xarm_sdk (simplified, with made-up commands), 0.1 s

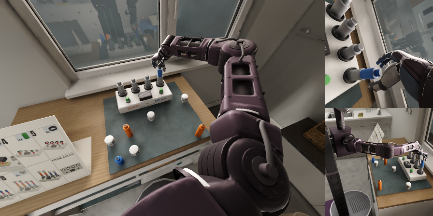R 626 -409 197, 9 -31 -95, 97 24 1, 53, tips 13 6 105, 21 72 106, 5 71 105, -9 35 50, -19 34 45. Base. Head -37 51. Camera 133 -58 593, 49 -37 -79, -60 -80 0
arm.set_servo_cartesian([625.7, -409.5, 197.4, 179.2, 18.7, 103.7])
arm.set_gripper_position(559)
arm.move_thumb(12.6, 5.8, 104.6)
arm.move_index(20.8, 71.6, 105.6)
arm.move_middle(5.5, 71.2, 105.2)
arm.move_ring(-8.8, 34.8, 49.6)
arm.move_little(-18.6, 34.4, 45.1)
base.move(0.0, 0.0, 0.0)
head.move(-36.9, 51.3)

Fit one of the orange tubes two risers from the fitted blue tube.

arm.set_servo_cartesian([602.4, -406.8, 224.5, 179.8, 17.8, 105.1])
arm.set_gripper_position(567)
arm.move_thumb(12.7, 5.8, 104.6)
arm.move_index(20.3, 72.8, 105.5)
arm.move_middle(5.4, 73.2, 105.0)
arm.move_ring(-8.9, 33.7, 53.6)
arm.move_little(-18.0, 32.8, 47.7)
base.move(0.1, 0.0, 0.0)
